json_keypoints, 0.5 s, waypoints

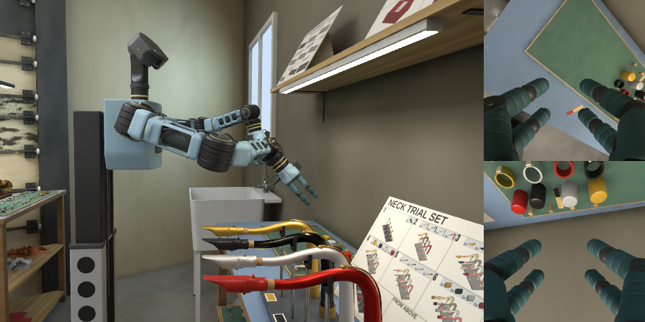R 642 -133 217, 67 -14 -73, 20 98 0, 45, tips 18 -31 131, 19 31 131, -19 31 131, -19 -31 131. L 543 219 315, 26 -10 -96, 63 -74 25, 30, tips 18 23 131, 19 -23 131, -19 -23 131, -19 23 131. Base. Camera 261 -1347 427, 12 99 -7, 99 -12 1
{"right": {"points": [562.4, -116.4, 305.1, 636.0, -164.5, 217.1, 648.9, -100.6, 217.1], "thumb": [18.5, -30.8, 131.1], "index": [18.6, 30.7, 130.7], "middle": [-18.6, 30.7, 130.6], "ring": [-18.6, -30.7, 131.0]}, "left": {"points": [511.9, 231.1, 429.8, 558.5, 200.3, 320.7, 526.9, 237.4, 308.3], "thumb": [18.2, 23.1, 131.0], "index": [18.6, -23.3, 131.0], "middle": [-18.6, -23.4, 131.0], "ring": [-18.6, 23.4, 131.1]}, "base": [0.0, 0.0, 0.000]}

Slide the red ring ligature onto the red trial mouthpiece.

{"right": {"points": [569.9, -119.8, 151.8, 643.8, -167.6, 63.9, 656.6, -103.5, 64.1], "thumb": [18.5, -31.0, 131.2], "index": [18.6, 31.3, 130.5], "middle": [-18.6, 30.9, 130.6], "ring": [-18.6, -30.8, 130.9]}, "left": {"points": [511.8, 230.9, 429.9, 558.4, 200.0, 320.8, 526.7, 237.3, 308.4], "thumb": [18.2, 23.0, 131.0], "index": [18.6, -23.3, 130.5], "ring": [-18.6, 23.2, 131.1]}, "base": [0.0, -0.1, 0.000]}
